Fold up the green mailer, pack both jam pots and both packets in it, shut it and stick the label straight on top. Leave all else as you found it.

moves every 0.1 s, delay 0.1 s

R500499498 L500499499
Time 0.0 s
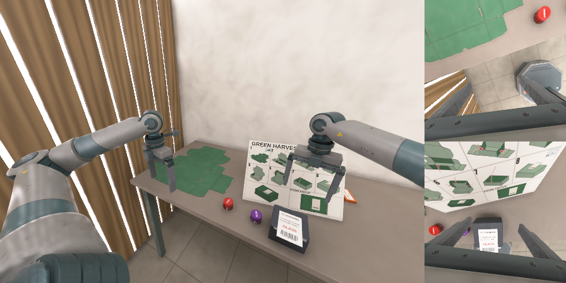C524 R585598356500600500578500437128e610546276 L444600370500600500578500437128e371560338 E539523

R491501489500503500500
R477504473500507499470 L500499498500500500470
R465507460499510499500
R459508453499511499460 L500498498500500500460
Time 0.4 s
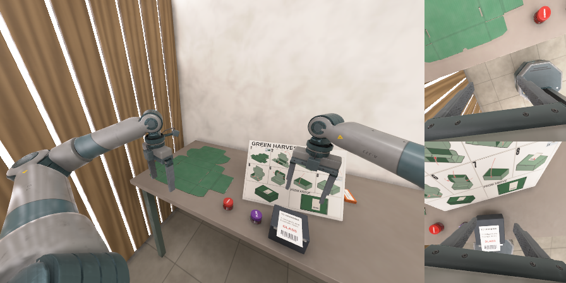C524 R579600349501600500573499432098e613546273 L444600370500600500578500437098e371561337 E539523

R457509452498512499460 L500498499500500500460
R457509452498512499460 L500499499500500500460
R466507462498510499460 L500499499500500500460
R480503477499506500471 L500499499501500500463
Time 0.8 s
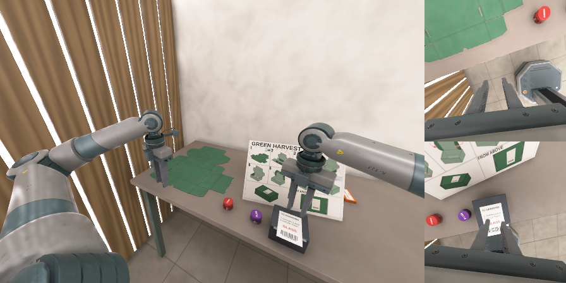C524 R564603334503600498563497423018e617548271 L444600370500600500578500437018e371560338 E539523

R492501490
hold
L501499498500500500500
hold
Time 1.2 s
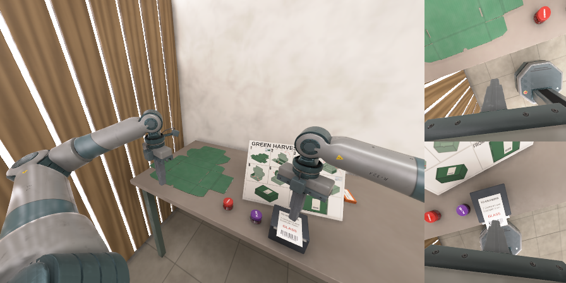C524 R562604332502600497561497421000e617548271 L444600370500600500578500437000e371561338 E539523

hold
L500498498
R500498498 L500497497
hold
hold
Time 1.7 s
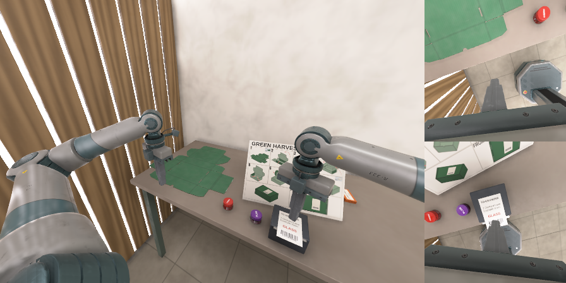C524 R562603332502600497561497421000e617548271 L444599370500600500578500437000e371561338 E539523

R500498498
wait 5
L500499499
L500500499
L500500500500499499500
L499500500
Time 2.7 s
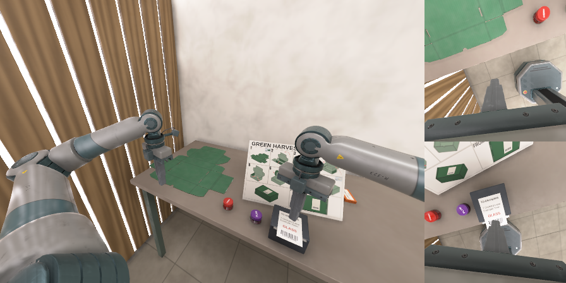C524 R562603332502600497561497421000e617548271 L444600370500600500578500437000e371561338 E539523

L499500501
L499501501499499499500
L499501501499499498500
L499501501
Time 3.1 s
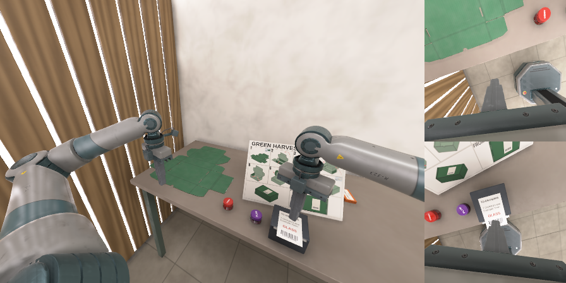C524 R562603332502600497561497421000e617548271 L444600371502600499578498438000e370561337 E539523

Re500501501 L499501502500499498500e499507499
L500502502500499497500
L500502503500499497500
L501503503499499497500
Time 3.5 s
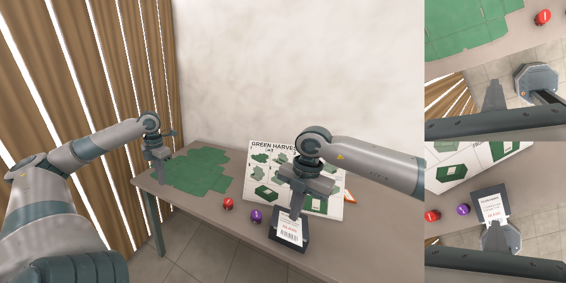C524 R562603332502600497561497421000e617548271 L444601372505600499579495439000e370564336 E539523

L501504503499499497500e500507499
L501504504499499497500e500509499
L501504504499499496500e500510499
L502504504499499496500e500510499
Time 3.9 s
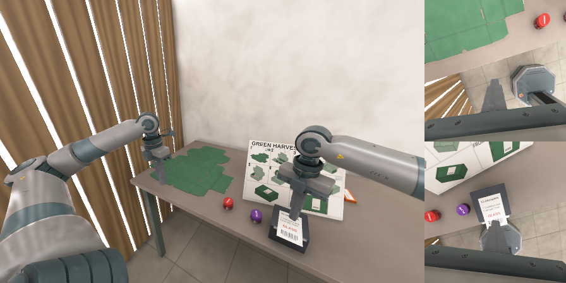C524 R562603332502600497561497421000e617548271 L444602374508600497580492440000e370566336 E539523

L503506504499499496500e500510499
L504506504499500496500e502510501
L505507505499500496500e502511501
L506507505499500495500e504513502
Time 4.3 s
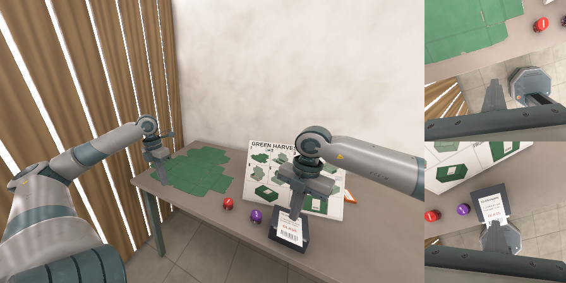C524 R562603332502600497562497421000e617548271 L445605375513599496579487441000e370571336 E539523

L508507506499500495500e503511502
L509507506499500495500e504512503
L510508506499501495500e504513503
L512507506499501495500e508514506
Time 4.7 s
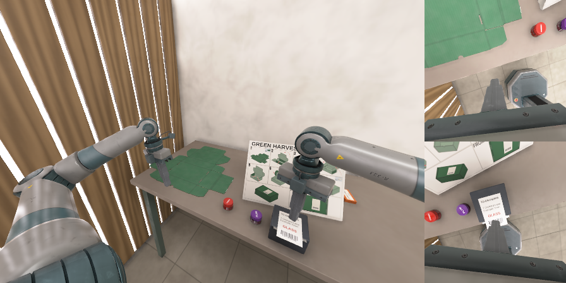C524 R562603332502600497561497421000e617548271 L448608378519598494578481441000e371575336 E539523

L513507506499501495500e508513506
L515507506499502495500e509512507
L516507507499502495500e509512507
L518507507499503495500e511512509
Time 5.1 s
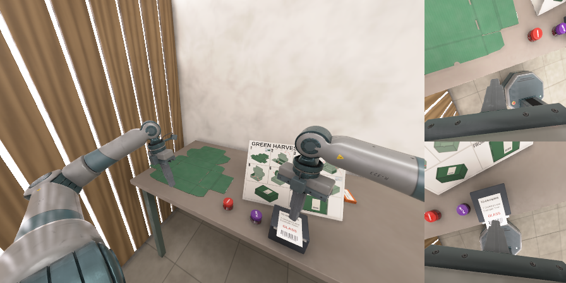C524 R562603332502600497561497421000e617548271 L452611381525596492576475440000e374580339 E539523

L520506507500503495500e511511509
L521506507500503495500e513512510
L523504507500503495500e514511511
L524504507500503495500e516511512
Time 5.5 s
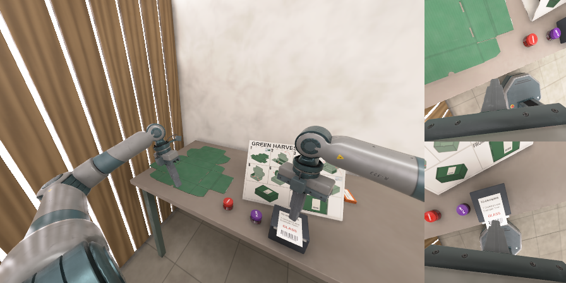C524 R562603332502600497561497421000e617548270 L459614384530595490572470437000e379584342 E539523

L525503507500504495500e517509513
L526502508501505496500e518507514
L527500508501505496500e519505515
L528500507501505496500e519504515
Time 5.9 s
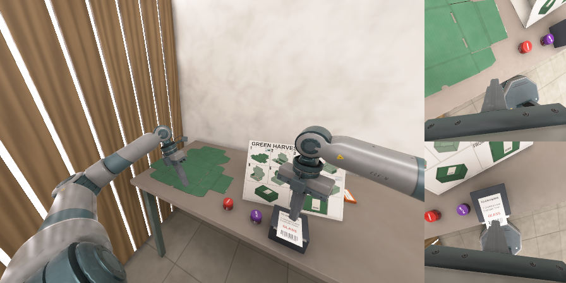C524 R562603332502600497561497421000e617548270 L468615387534593488567467434000e384586347 E539523

L528499507501505497500e519502515
L528498507502505498500e521502516
L528497507502505498500e522500516
L528496507502505498500e522499516
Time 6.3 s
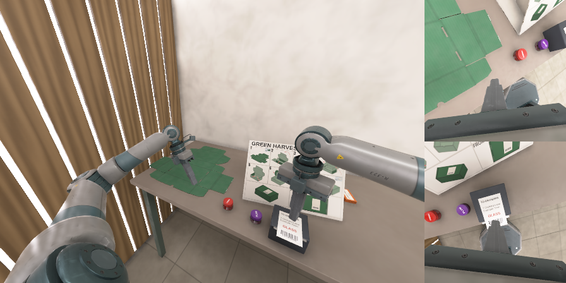C524 R562603332502600497561497421000e617548270 L478615389537592487562465429000e392586352 E539523

L527495507502505499500e522496516
L525497507502504500500e523495516
L523499507501503502500e522494515
L520501507501502504500e523493515
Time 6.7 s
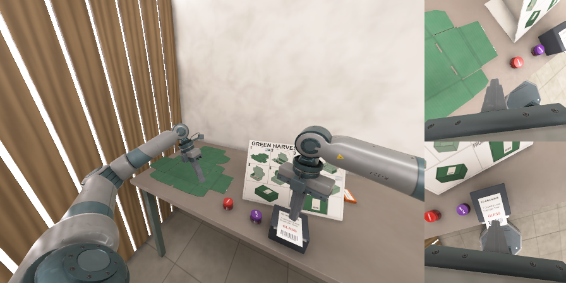C524 R562603331502600497561497421000e617548270 L487615392536592486557466425000e399584357 E539523

L518502507501502505500e525491516
L517500507501502506500e524489515
L516499507501502506500e523488514
L514497507502502506500e522487513
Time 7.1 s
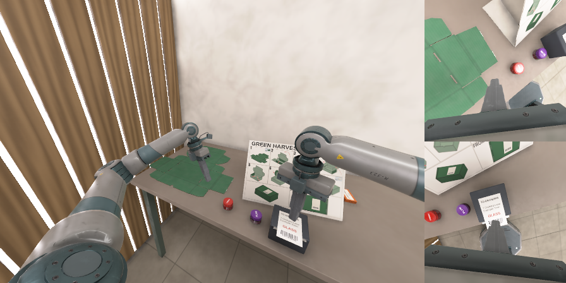C524 R562603331502600497561497421000e617548270 L494616395530594486557470424000e407580363 E539523

L512496508503502506500e521486512
L511495508503501507500e523486512
L510494509503501507500e522485511
L509493509503501507500e521484510
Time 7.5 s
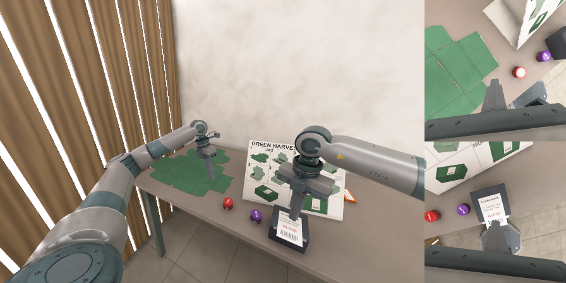C524 R562603331502600497561497421000e617548270 L498615398522597488558477422000e414575367 E539523

L507493509504501506500e518481509
L505492509504500506500e515482507
L504491509504500506500e516482507
L503490509504500506500e515483506
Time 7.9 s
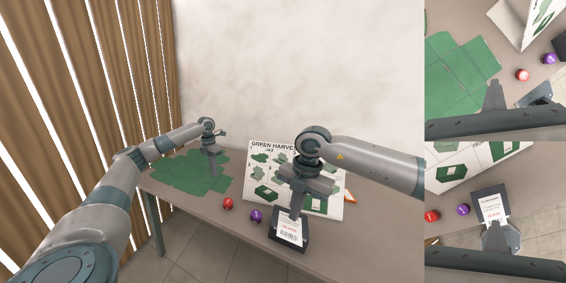C524 R562603331502600497561497421000e617548270 L500613402514599491559485420000e419569369 E539523

L502489509504500506500e514484505
L501489508504499505500e513483505
L501489508503499505500e512483504
L500490508503499505500e511486504
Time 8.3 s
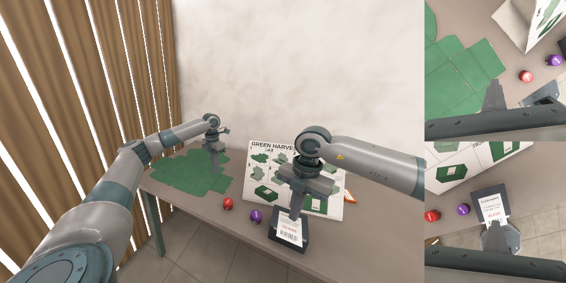C524 R562603331502600497561497421000e617548270 L501609406507600496560492420000e423563370 E539523

L500490507503499505500e511487502
L499491506503500504500e509488502
L499491505503500504500e509487502
L499491505503499503500e506490501
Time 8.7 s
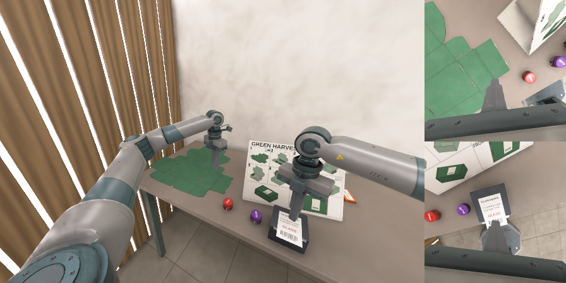C524 R562604331502600497561497421000e617548270 L501607409502600499561498420000e426558371 E539523

L499492504503499503500e506492501
L499493503e505494501
L499495502502500502500e505496501
L499496502e505496501
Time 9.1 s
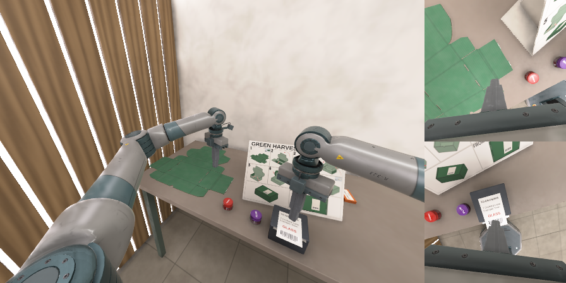C524 R562604331502600497562497421000e617548270 L500605410499600502561502421000e427555371 E539523

hold
hold
hold
L500498498
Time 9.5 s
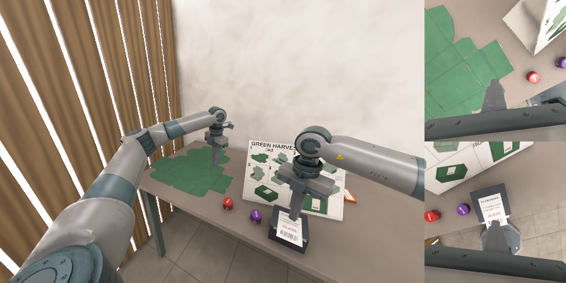C524 R562603331502600497561497421000e617548270 L500604411498600503561503421000e427554371 E539523

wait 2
B502502503
B507508514
B514518529
B521529544
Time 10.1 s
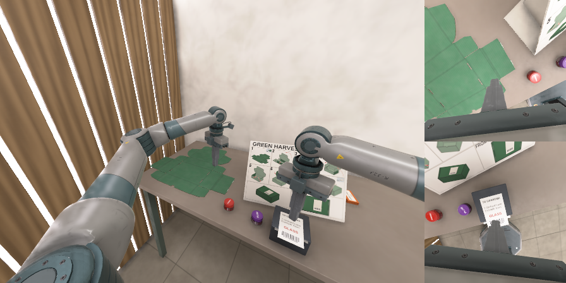C524 R562603332502600498561497421000e614548276 L500603412498600503561504421000e424554374 E539523

B527537556
B531543565
B533545569
B532545568
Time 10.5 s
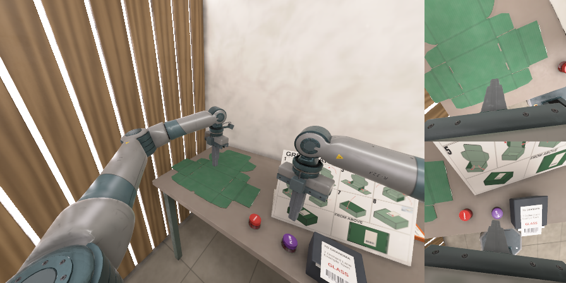C524 R562603332502600497562497421000e614548277 L500604411498600503561504421000e422554373 E539523

B529541564
B525536556
B520528544
B514518529
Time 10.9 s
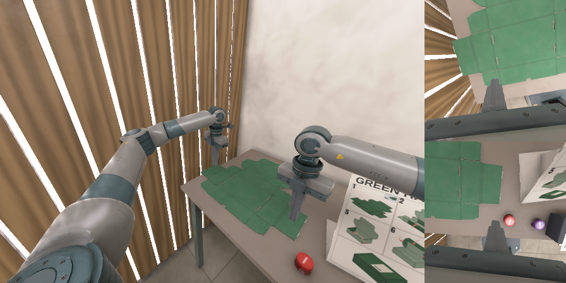C524 R562603331502600497562496421000e616548272 L500604410498600502561503421000e425554371 E539523

B507507513
hold
hold
hold
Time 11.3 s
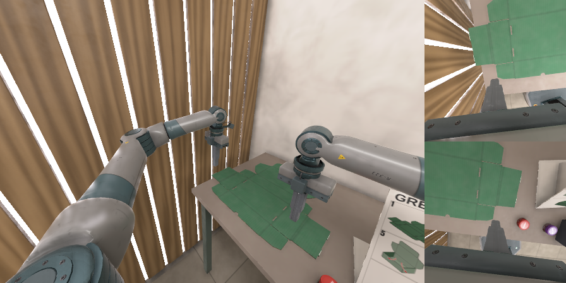C524 R562603331502600497561497421000e617548270 L501603410498600503561503421000e427554371 E539523

hold
hold
hold
hold
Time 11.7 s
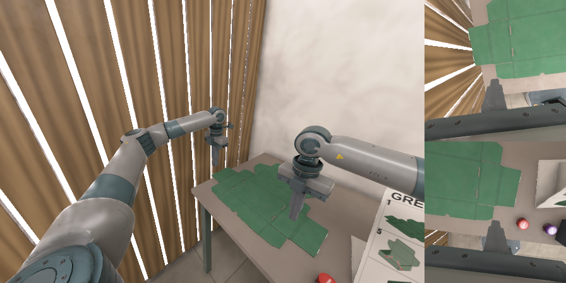C524 R562603331502600497561496421000e617548270 L500604411498600503561503421000e427554371 E539523

hold
hold
hold
E499501
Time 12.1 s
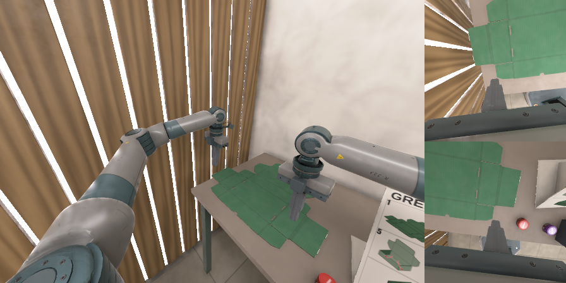C524 R562603331502600497561497421000e616548270 L500604411498600503561503421000e427554371 E539523

E483512
E456532
E426553
E411565
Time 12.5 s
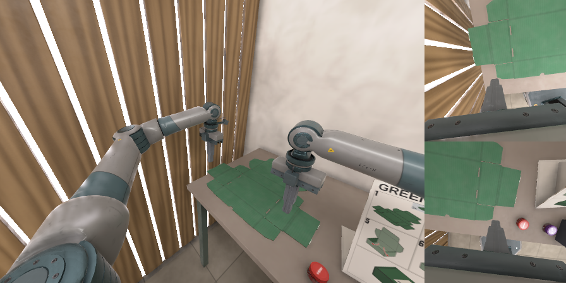C528 R551601338502600498569497428000e611546283 L481602411498600503569503428000e413552364 E533528

E416561
E443542
hold
hold
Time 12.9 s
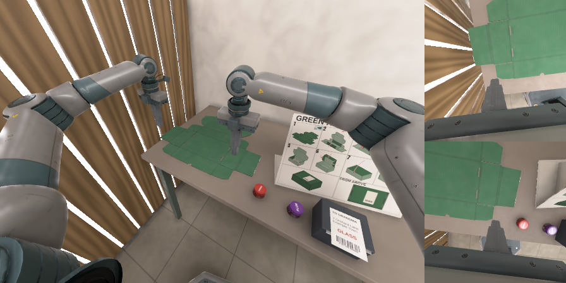C542 R512596352503600498589497454000e587541319 L423597398497600502589503454000e373547332 E514541

hold
hold
hold
hold
R506526496 L495525501
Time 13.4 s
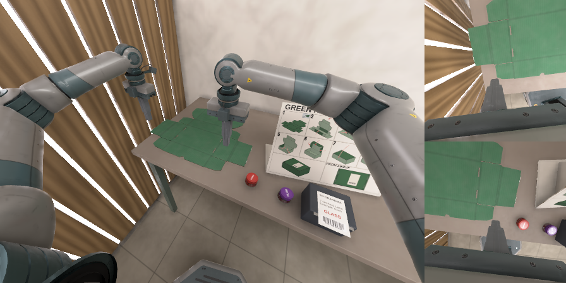C543 R510596352503600499590497456000e585541321 L419596397497600502590503456000e371547329 E513542

R510553494 L490552504
R512573493 L487572504
R510574495 L490573504
R507562496 L494561502e498523497
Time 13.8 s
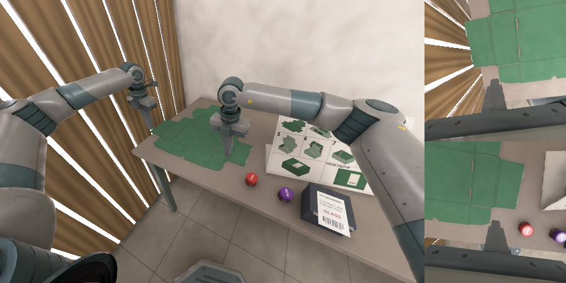C543 R513617351503600498590496456000e590554321 L415617399497600501590503456000e369556328 E513542

R504548496 L497547500
R502532497 L499531499
R501522498 L500520498
L501510499
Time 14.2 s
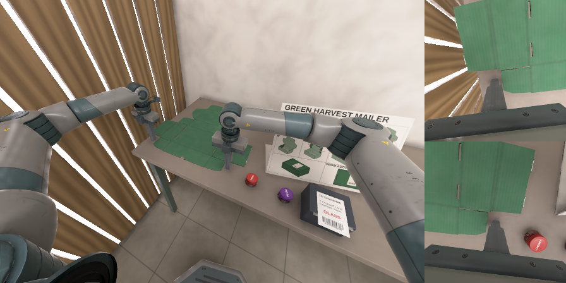C543 R514632350503600498590497456000e591563320 L414632399497600501590503456000e368561327 E513542

hold
hold
R498502500 L504502497
R495500501 L506500495
